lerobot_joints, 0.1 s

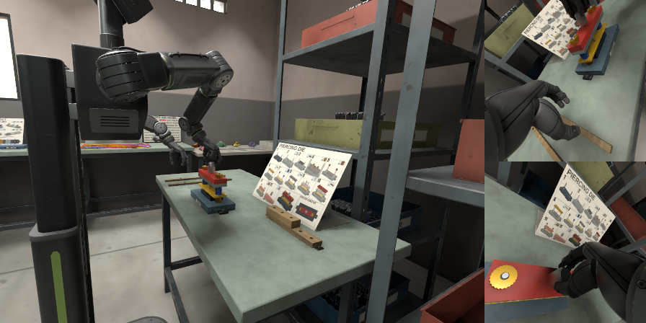R joints 107 -19 -123 94 82 -81 144, 412 107 178, -1 -2 -100, 84 -54 0, 23, tips 11 22 104, 20 57 106, 5 58 106, -8 36 47, -18 35 43. L joints 93 107 -123 120 94 -30 -33, 334 398 131, 0 0 -100, -82 57 0, 43, tips 13 -11 105, 20 -67 105, 5 -68 105, -8 -34 56, -18 -33 50. Torso joints 822. Base. Camera 43 -835 372, 48 86 -18, 88 -48 4
{"right_j1.pos": 107.0, "right_j2.pos": -19.2, "right_j3.pos": -123.1, "right_j4.pos": 93.6, "right_j5.pos": 82.4, "right_j6.pos": -80.9, "right_j7.pos": 144.5, "right_grip.pos": 29, "right_thumb_x.pos": 11.4, "right_thumb_y.pos": 21.7, "right_thumb_z.pos": 104.4, "right_index_x.pos": 20.3, "right_index_y.pos": 56.5, "right_index_z.pos": 106.0, "right_middle_x.pos": 5.0, "right_middle_y.pos": 58.5, "right_middle_z.pos": 106.0, "right_ring_x.pos": -8.5, "right_ring_y.pos": 35.7, "right_ring_z.pos": 46.7, "right_little_x.pos": -18.4, "right_little_y.pos": 34.9, "right_little_z.pos": 42.7, "left_j1.pos": 92.8, "left_j2.pos": 107.3, "left_j3.pos": -123.3, "left_j4.pos": 120.1, "left_j5.pos": 94.1, "left_j6.pos": -30.1, "left_j7.pos": -33.2, "left_grip.pos": 54, "left_thumb_x.pos": 13.0, "left_thumb_y.pos": -11.4, "left_thumb_z.pos": 104.7, "left_index_x.pos": 20.0, "left_index_y.pos": -66.8, "left_index_z.pos": 105.4, "left_middle_x.pos": 4.9, "left_middle_y.pos": -67.6, "left_middle_z.pos": 105.3, "left_ring_x.pos": -8.2, "left_ring_y.pos": -33.5, "left_ring_z.pos": 55.8, "left_little_x.pos": -18.0, "left_little_y.pos": -32.6, "left_little_z.pos": 50.2, "t1.pos": 822.1, "forward.pos": 0.0, "left.pos": 0.0, "turn_left.pos": 0.0}

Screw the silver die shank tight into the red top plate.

{"right_j1.pos": 105.1, "right_j2.pos": -15.9, "right_j3.pos": -124.1, "right_j4.pos": 93.1, "right_j5.pos": 76.7, "right_j6.pos": -77.9, "right_j7.pos": 139.6, "right_grip.pos": 27, "right_thumb_x.pos": 12.3, "right_thumb_y.pos": 21.2, "right_thumb_z.pos": 104.5, "right_index_x.pos": 20.3, "right_index_y.pos": 56.7, "right_index_z.pos": 105.9, "right_middle_x.pos": 4.9, "right_middle_y.pos": 58.7, "right_middle_z.pos": 105.9, "right_ring_x.pos": -8.7, "right_ring_y.pos": 35.0, "right_ring_z.pos": 47.3, "right_little_x.pos": -18.1, "right_little_y.pos": 34.9, "right_little_z.pos": 42.7, "left_j1.pos": 93.1, "left_j2.pos": 106.1, "left_j3.pos": -125.2, "left_j4.pos": 119.1, "left_j5.pos": 93.8, "left_j6.pos": -28.4, "left_j7.pos": -33.2, "left_grip.pos": 54, "left_thumb_x.pos": 13.5, "left_thumb_y.pos": -10.7, "left_thumb_z.pos": 104.6, "left_index_x.pos": 19.9, "left_index_y.pos": -67.2, "left_index_z.pos": 105.3, "left_middle_x.pos": 4.9, "left_middle_y.pos": -68.0, "left_middle_z.pos": 105.2, "left_ring_x.pos": -8.2, "left_ring_y.pos": -33.4, "left_ring_z.pos": 55.8, "left_little_x.pos": -17.7, "left_little_y.pos": -32.7, "left_little_z.pos": 49.5, "t1.pos": 830.4, "forward.pos": 0.1, "left.pos": 0.1, "turn_left.pos": 0.0}
